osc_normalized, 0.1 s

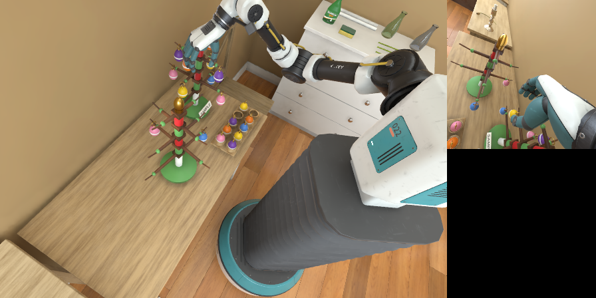R 492 -357 381, 1 1 -100, 85 52 2, 52, tips 15 14 124, 21 81 125, 4 81 125, -12 81 122, -28 83 109. Base. Camera 486 281 904, -12 -53 -84, -99 -3 16

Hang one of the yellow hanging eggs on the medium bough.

[-0.002, 0.002, 0.001, 0.000, 0.000, 0.000, -0.09, 0.000, 0.000, 0.000, 0.000, 0.000, 0.000, 0.000, 0.000, 0.000, 0.000, 0.000, 0.000, 0.000, 0.000, 0.000, -0.050, 0.033, -0.080]
